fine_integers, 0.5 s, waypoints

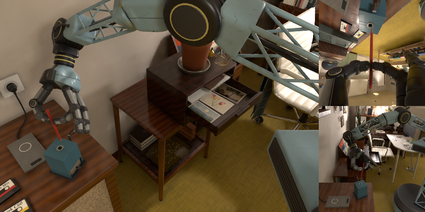R 286 835 1009, -74 15 -65, -16 -99 -4, 3, tips 0 -16 158, 30 95 176, 0 10 160, -30 98 175. Camera -229 511 1571, 72 0 -69, 1 -100 0
28580,83525,100929,-27558,2002,12573,269,0,-1628,15776,3034,9497,17616,0,971,15999,-3034,9798,17503

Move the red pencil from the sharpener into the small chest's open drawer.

32852,72873,100914,-28709,-729,8855,0,0,-1283,15610,3034,9518,17609,0,492,15718,-3034,9556,17580
